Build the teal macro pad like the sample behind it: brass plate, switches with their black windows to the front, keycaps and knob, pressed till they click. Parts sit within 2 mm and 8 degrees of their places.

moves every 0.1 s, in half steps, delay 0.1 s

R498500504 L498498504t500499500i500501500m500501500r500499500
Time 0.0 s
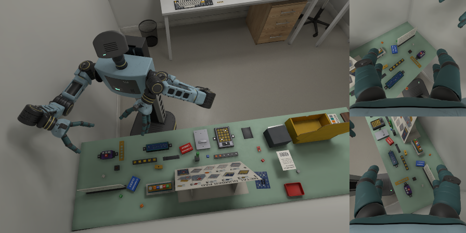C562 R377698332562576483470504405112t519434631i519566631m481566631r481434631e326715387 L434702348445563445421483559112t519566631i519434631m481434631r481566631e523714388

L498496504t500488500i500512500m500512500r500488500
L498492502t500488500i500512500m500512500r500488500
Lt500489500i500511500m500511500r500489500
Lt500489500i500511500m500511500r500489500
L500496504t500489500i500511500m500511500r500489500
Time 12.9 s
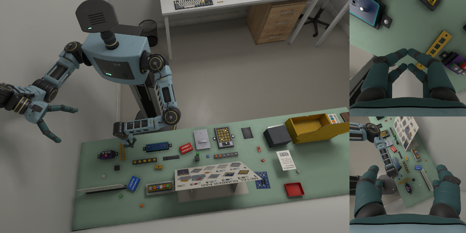C562 R377661332562576483470504405112t519434631i519566631m481566631r481434631e326678387 L404789356500600500420500440000t519506631i519493631m481493632r481506631e479721368

Lt500481489i500526485m500526484r500475485
Lt500495497i500515492m500515492r500486492
Lt500519505i500483505m500483505r500518505
Lt500549505i500460506m500451504r500544505
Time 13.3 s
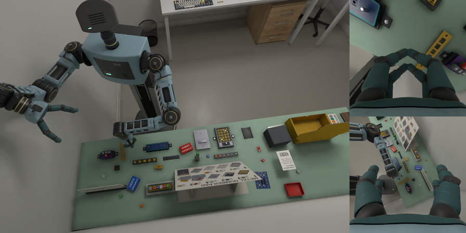C562 R377661332562576483470504405112t519434631i519566631m481566631r481434631e326678387 L404789356500600500420500440000t519508631i519494631m481493631r481507631e479721368

Lt500555501i500447503m500442501r500553502
Lt500535498i500458499m500456497r500540499
Lt500521495i500469494m500475494r500529494
Lt500509497i500483495
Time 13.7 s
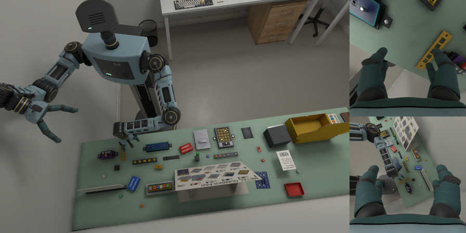C562 R377661332562576483470504405112t519434631i519566631m481566631r481434631e326678387 L404789356500600500420500440108t519563633i519439634m481437633r481561633e479721368

Lr500509497
Lt500493499i500505498m500506499r500495498
L494500502500504500500t500488499i500511499m500511499r500489499
L488500502500508500500m500511499
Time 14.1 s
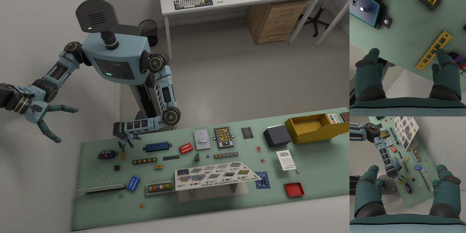C562 R377661332562576483470504405112t519434631i519566631m481566631r481434631e326678387 L404789356500600500420500440103t519559632i519440632m481440631r481560632e478721368

L484502501500510500500t500489500i500511500m500511500r500489500
L484502501500510500500t500488498i500511500m500512500r500488500
L484502501500510500500t500488493i500512497m500513494r500488496
L484502501500512500500t500486487i500511492m500512490r500489491
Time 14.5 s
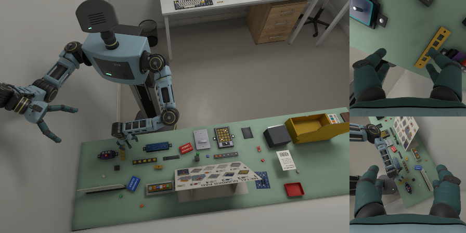C562 R377661332562576483470504405112t519434631i519566631m481566631r481434631e326678387 L401790356500600500417500445074t519544629i519453631m481454630r481546631e476721367

L480502501500514500500t500484484i500514485m500517483r500484484
L478502501498518500500t500488487i500515483m500514485r500485484
L474502501498522500500t500495494i500512487m500505493r500489488
L474504501500524500500t500498497i500505494m500504495r500496494
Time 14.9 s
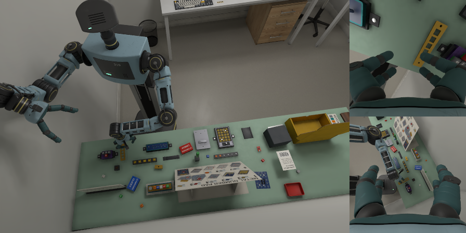C562 R377661332562576483470504405112t519434631i519566631m481566631r481434631e326678387 L398790356500600500412500453042t519528613i519470615m481470614r481529614e472721367

L474504501500524500500t500499500i500501500m500501499r500500499
L474506501500522502500t500494497i500507498m500510495r500492498
L476506501500522502500t500499499i500501499m500501499r500498499
L476506501500522502500t500495498i500509496m500508497r500491496
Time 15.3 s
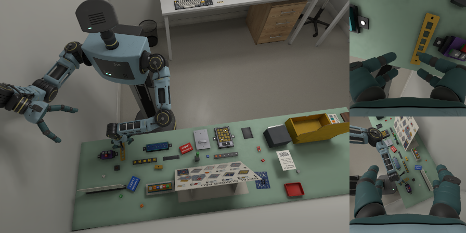C562 R377661332562576483470504405112t519434631i519566631m481566631r481434631e326678387 L393792356500600500406500466034t519525611i519475612m481475611r481524612e468721366

L476508499500522500500t500503501i500498499m500497500r500503500
L474508499498520500500
L476508499498520500500
L478508501498520500500
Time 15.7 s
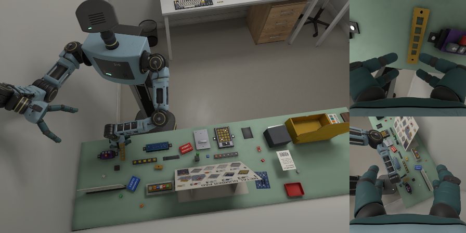C562 R377661332562576483470504405112t519434631i519566631m481566631r481434631e326678387 L389793355500600500403500476037t519527611i519474611m481474611r481526612e463721366

L484510501
L490512502500508500500
L496514502500504500500
L498514502500504500500
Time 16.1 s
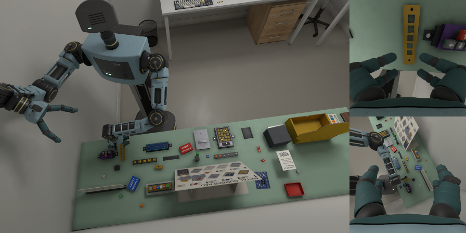C562 R376661332562576483470504405112t519434631i519566631m481566631r481434631e326678387 L387795355500600500402500482038t519527612i519473611m481473611r481527612e460721366

L498514502
L498512502500504502500
hold
hold
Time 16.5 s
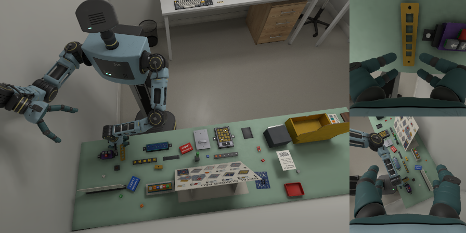C562 R376661332562576483470504405112t519434631i519566631m481566631r481434631e326678387 L387797355500600500401500485038t519527612i519473611m481473611r481527612e460722367

hold
hold
L502502502
L502506502
L502510502
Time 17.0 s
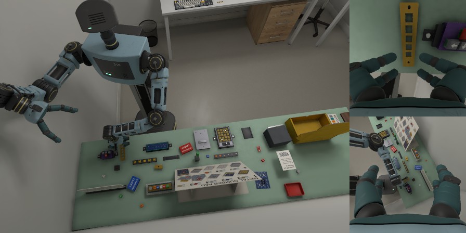C562 R377661332562576483470504405112t519434631i519566631m481566631r481434631e326678387 L387798355500600500401500485038t519527612i519473611m481473611r481527612e460722367

L500512502
L500514502
L500514502
L502514502
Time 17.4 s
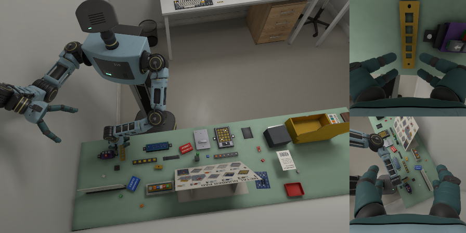C562 R376661332562576483470504405112t519434631i519566631m481566631r481434631e326678387 L387800355500600500401500485038t519527612i519473611m481473611r481527612e459722368

L502514502
L502514502
L500514502
L500514502
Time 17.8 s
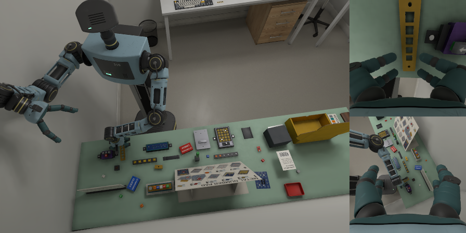C562 R377661332562576483470504405112t519434631i519566631m481566631r481434631e326678387 L387803355500600500401500485038t519527612i519473611m481473611r481527612e459723368

L500514502
L502514502
L502514500
L502514500
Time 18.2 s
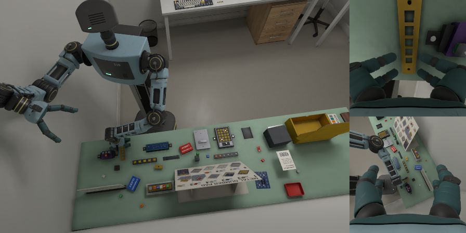C562 R376661332562576483470504405112t519434631i519566631m481566631r481434631e326678387 L387805355500600500401500485038t519527612i519473611m481473611r481527612e458724369

L502514502
L502514502
L502512502
L500510502
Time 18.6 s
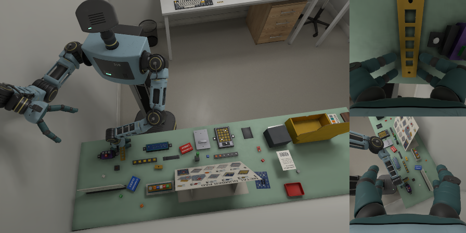C562 R376661332562576483470504405112t519434631i519566631m481566631r481434631e326678387 L387808355500600500401500485038t519527612i519473611m481473611r481527612e457725370

hold
hold
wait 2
Lt500497498i500503498m500503498r500498498
hold
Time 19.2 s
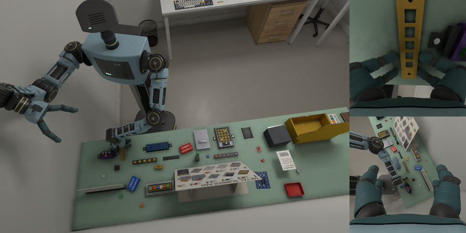C562 R377661332562576483470504405112t519434631i519566631m481566631r481434631e326678387 L387808355500600500401500485037t519527611i519474611m481474611r481526611e457725370

L502500502t500497498i500503498m500503498r500497498
Lt500497499i500504499m500504499r500496499
L502500502t500495500i500505500m500505500r500496500
Lt500495500i500505500m500505500r500495500
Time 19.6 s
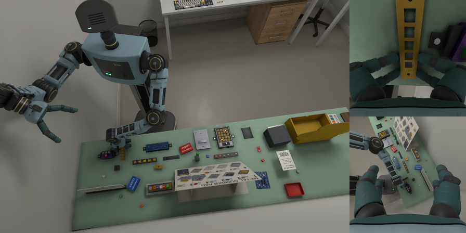C562 R376661332562576483470504405112t519434631i519566631m481566631r481434631e326678387 L387808355500600500401500485028t519522609i519478609m481478609r481523609e457725370

L502502502t500499500i500505500m500505500r500495500
Lt500499500i500501500m500501500r500499500
L502504500t500497498i500504497m500504497r500496497
Lt500496498
L500502500
L502502502i500503499m500503499r500497499
Lt500498499i500504499m500504499r500497499
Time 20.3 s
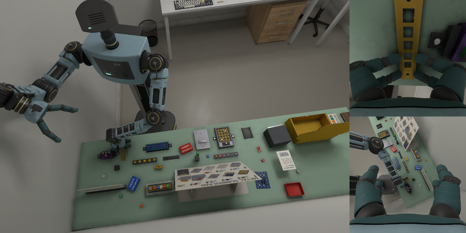C562 R377661332562576483470504405112t519434631i519566631m481566631r481434631e326678387 L387808355500600500401500485021t519519608i519482608m481482608r481519608e457725370

L502502502t500497499r500496498
Li500505498m500505498r500495498
hold
Lt500496498i500506497m500506497r500494497
hold
Lt500495497i500508496m500508496r500492496
L502500502
L502496502t500494497i500509495m500509495r500491495
L502492502
L500486502t500493496i500510494m500510494r500490494
L500480502
L500478502i500512492m500512492r500489493
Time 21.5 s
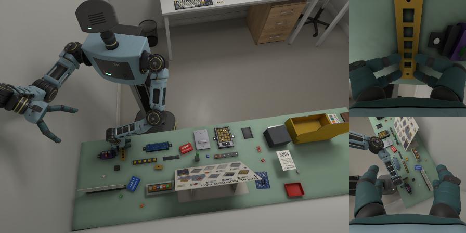C562 R376661331562576483470504405112t519434631i519566631m481566631r481434631e326678387 L387807355500600500401500485021t519518608i519482608m481482608r481518608e457725369

L502482502
Lt500492495i500513492m500513492r500488492
L502494502
Lt500491494i500514490m500514490r500486491
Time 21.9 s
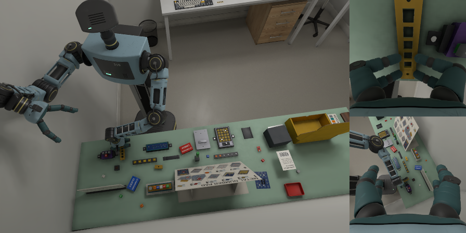C562 R376661332562576483470504405112t519434631i519566631m481566631r481434631e326678387 L387804355500600500401500485020t519518608i519482608m481482608r481518608e458724369

hold
hold
L506482502500492500500t500490493i500516488m500515488r500485489
L512464502500482500500
L532448505500466500500t500489492i500517487m500517487r500484488
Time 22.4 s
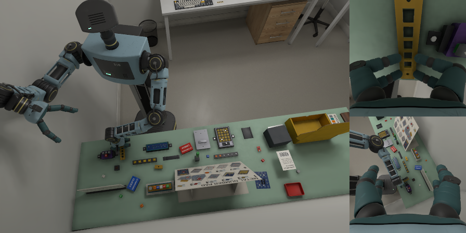C562 R376661332562576483470504405112t519434631i519566631m481566631r481434631e326678387 L388801355500600500402500479020t519518608i519482608m481482608r481518608e459723368

L552442508500452500500
L572450509500438498500t500488492i500518486m500517486r500483487
L582462511500432498500
L586476511500428498500t500488491i500519485m500518485r500482486
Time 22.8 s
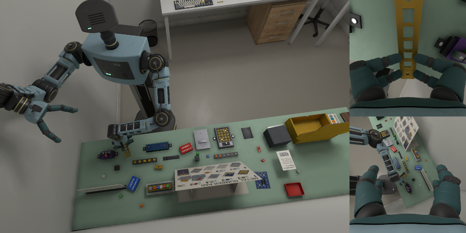C562 R377661332562576483470504405112t519434631i519566631m481566631r481434631e326678387 L399794356500600500415500448020t519518608i519482608m481482608r481518608e471722367

L586484511500426500500
L584490511500426500500t500487491i500519484m500519484r500481486
L584494511500426500500t500487490i500520483m500520483r500480485
L584494513500426498500
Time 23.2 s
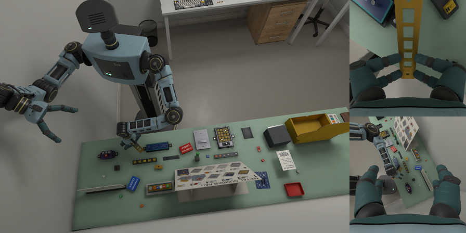C562 R377661332562576483470504405112t519434631i519566631m481566631r481434631e326678387 L411792358499600500439499421020t519518608i519482608m481482608r481518608e485722371

L584494511500426498500t500486490i500521482m500521482r500480484
L586496513500428498500t500486489i500521481m500521481r500479483
L590496511500428500500
L592500513502432500500t500485489i500522480m500522480r500478482
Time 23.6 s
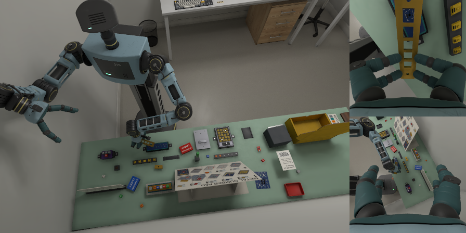C562 R377661332562576483470504405112t519434631i519566631m481566631r481434631e326678387 L427792360499600499481499402020t519518608i519482608m481482608r481518608e498720377

L590504511502436498500
L574514511500450498500t500484488i500523479m500523479r500478481
L554520508500464498500t500484487i500523478m500523478r500477480
L532516505500480500500
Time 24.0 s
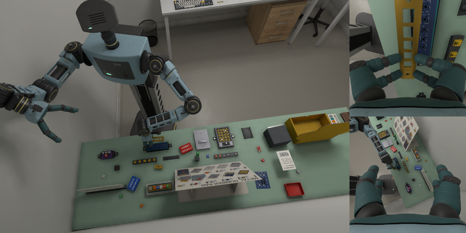C562 R377661332562576483470504405112t519434631i519566631m481566631r481434631e326678387 L438794361500600500509500400020t519518608i519482608m481482608r481518608e508717383

Li500524477m500524477r500477479
hold
L500500504500500498500t500483486i500524475m500524475r500476477
hold
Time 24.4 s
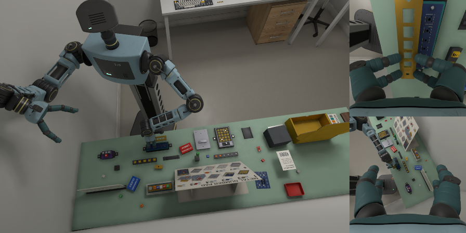C562 R377661331562576483470504405112t519434631i519566631m481566631r481434631e327678387 L440795361500600500511500401020t519518608i519482608m481482608r481518608e509717384

Lt500482485i500525474m500525474r500475476
hold
Li500525473m500525473r500475475
Lt500482484i500525472m500525472r500474474
L498498502
Lt500481484i500526471m500526471
hold
L498498502
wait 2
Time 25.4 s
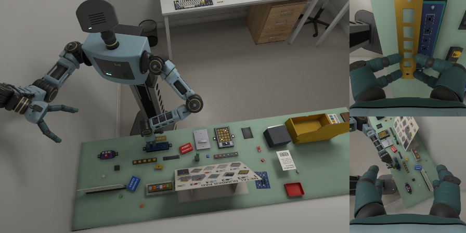C562 R377661332562576483470504405112t519434631i519566631m481566631r481434631e327678387 L439795361500600500511500401020t519518608i519482608m481482608r481518608e509717384

L501504484
L503510466
L504514456
L504512458
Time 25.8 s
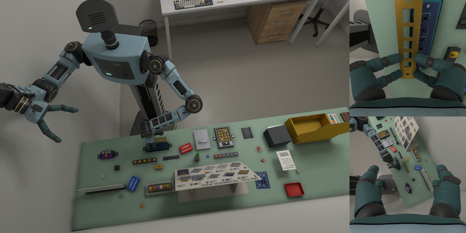C562 R377661332562576483470504405112t519434631i519566631m481566631r481434631e327678387 L440797356500600500511500401020t519518608i519482608m481482608r481518608e507717383

L503510466
L501506476
L501504486
L500504494
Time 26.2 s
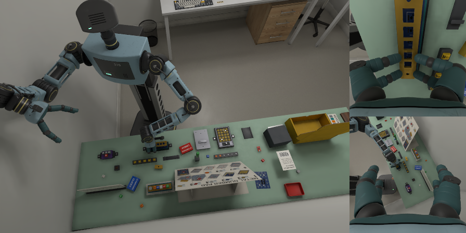C562 R377661332562576483470504405112t519434631i519566631m481566631r481434631e327678387 L440798352500600500511500401020t519518608i519482608m481482608r481518608e506718382

L500506500
L500508502
hold
hold
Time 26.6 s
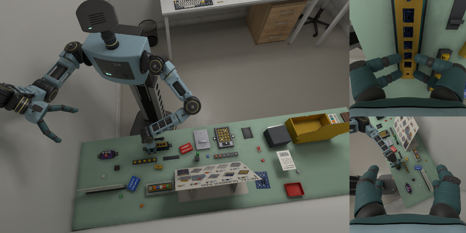C562 R377661331562576483470504405112t519434631i519566631m481566631r481434631e326678387 L440800352500600500511500401020t519518608i519482608m481482608r481518608e506718382

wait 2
L500500502
L500504502500502500500
L500508502
L498510502
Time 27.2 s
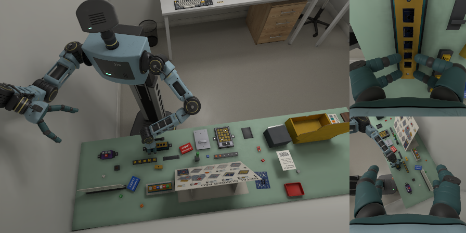C562 R377661332562576483470504405112t519434631i519566631m481566631r481434631e326678387 L440800352500600500510500401020t519518608i519482608m481482608r481518608e505719382

L498510502
L498512502
L500512502
L500510502
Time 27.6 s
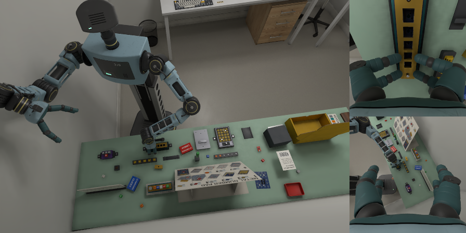C562 R377661332562576483470504405112t519434631i519566631m481566631r481434631e327678387 L440803351500600500510500401020t519518608i519482608m481482608r481518608e505720382

L500506502
hold
hold
hold
L500502502t500489493i500517487m500516487r500484489
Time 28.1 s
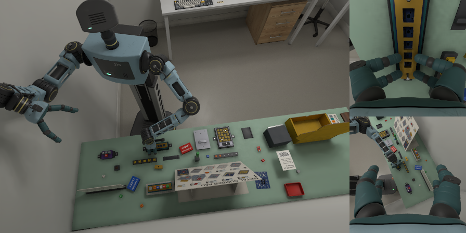C562 R377661332562576483470504405112t519434631i519566631m481566631r481434631e327678387 L440803351500600500510500401021t519519608i519482608m481482608r481519608e504720382

Lt500499500i500500501m500500501r500499500
Lt500502500i500498500m500498500r500502500
Lt500505500i500495500m500495500r500504500
Lt500507502i500492502m500492502r500507502
L500500504t500507502i500491502m500491502r500508503
Lt500503502i500495502m500495502
Li500498501m500498501
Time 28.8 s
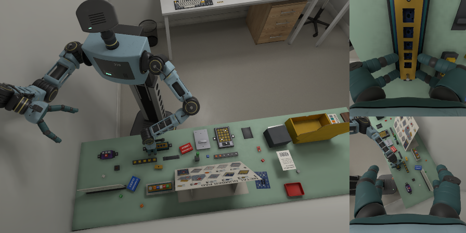C562 R377662331562576483470504405112t519434631i519566631m481566631r481434631e327678387 L440804352500600500510500401035t519526610i519474610m481475610r481525610e504720382

Lr500501500
hold
hold
hold
L500496502
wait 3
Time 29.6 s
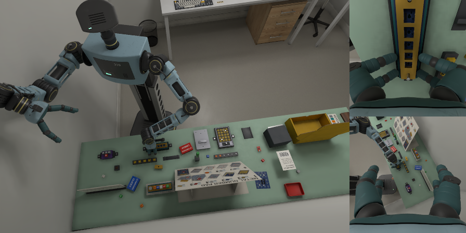C562 R377661332562576483470504405112t519434631i519566631m481566631r481434631e327678387 L440803352500600500510500401036t519526611i519474610m481474610r481526610e505720382

hold
L498482502
L498464502500504500500
L498448500500524498500
L498444498498548494500
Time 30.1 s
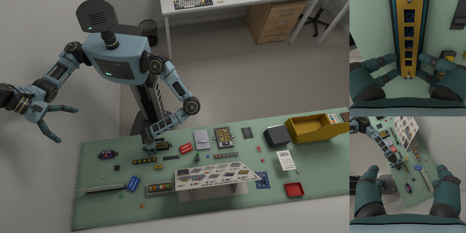C562 R377661331562576483470504405112t519434631i519566631m481566631r481434631e327678387 L440800352500600500509500400036t519526611i519474610m481474610r481526610e506718382

L498446498498566492500
L498450498498574490500
L498454498498578490500
L498456494496578490500
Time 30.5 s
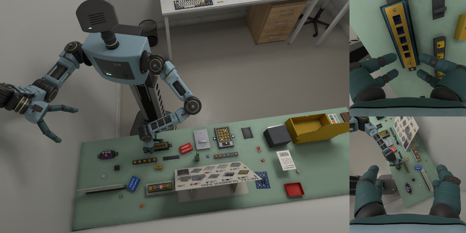C562 R377661332562576483470504405112t519434631i519566631m481566631r481434631e327678387 L440791351505600498468500405036t519526611i519474610m481474610r481526610e506715379

L496458492494578490500
L496462490494578492500
L496466488494578492500
L497468486494576492500e501476486
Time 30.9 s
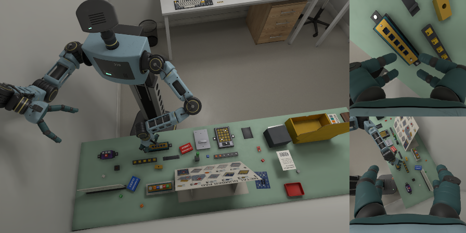C562 R377661332562576483470504405112t519434631i519566631m481566631r481434631e327678387 L440784349507599492431500428036t519526611i519474610m481474610r481526610e506712377

L497472484492576494500e502474488
L495474480490576496500
L495480476490578496500
L495484474490578496500
